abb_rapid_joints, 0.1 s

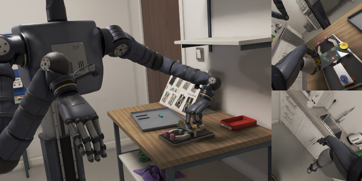R joints 27 13 -25 130 8 -115 30, 469 -133 262, 0 0 -100, 100 0 0, 96, tips 15 -12 123, 21 106 124, 4 106 125, -13 107 122, -28 104 102. L joints -43 60 29 85 100 -92 -126, 209 530 67, 0 0 -100, 21 98 0, 17, tips 15 -31 124, 24 -62 126, 7 -64 126, -10 -40 61, -21 -40 55. Torso joints 795. Base. Camera 1059 -404 524, -79 57 -20, 60 80 -9
T_ROB_R: MoveAbsJ [27.0,13.2,-24.6,130.1,8.4,-115.2,30.4], vmax, fine, tool0;
T_ROB_R: g_MoveTo 96.0;
T_ROB_R: Set_thumb [15.0,-11.9,123.1];
T_ROB_R: Set_index [21.1,105.6,124.2];
T_ROB_R: Set_middle [4.0,106.2,125.3];
T_ROB_R: Set_ring [-12.5,106.7,121.6];
T_ROB_R: Set_little [-28.1,104.3,102.2];
T_ROB_L: MoveAbsJ [-42.9,60.1,28.7,85.1,100.1,-92.3,-126.0], vmax, fine, tool0;
T_ROB_L: g_MoveTo 17.0;
T_ROB_L: Set_thumb [15.3,-30.7,124.1];
T_ROB_L: Set_index [24.2,-61.6,125.8];
T_ROB_L: Set_middle [6.9,-64.0,125.9];
T_ROB_L: Set_ring [-9.9,-39.7,61.0];
T_ROB_L: Set_little [-20.9,-39.5,54.9];
Set_torso [795.1];
Set_base [0.0,0.0,0.0];

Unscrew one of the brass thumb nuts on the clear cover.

T_ROB_R: MoveAbsJ [26.9,13.2,-24.7,129.9,8.3,-115.0,30.4], vmax, fine, tool0;
T_ROB_L: MoveAbsJ [-46.9,51.3,38.6,87.8,100.9,-84.5,-108.0], vmax, fine, tool0;
T_ROB_L: g_MoveTo 2.0;
T_ROB_L: Set_thumb [16.3,-44.8,120.0];
T_ROB_L: Set_index [22.2,-53.6,122.7];
T_ROB_L: Set_middle [6.3,-54.8,122.7];
T_ROB_L: Set_ring [-9.9,-39.8,58.7];
T_ROB_L: Set_little [-20.7,-39.3,53.4];
Set_base [0.1,0.1,0.0];
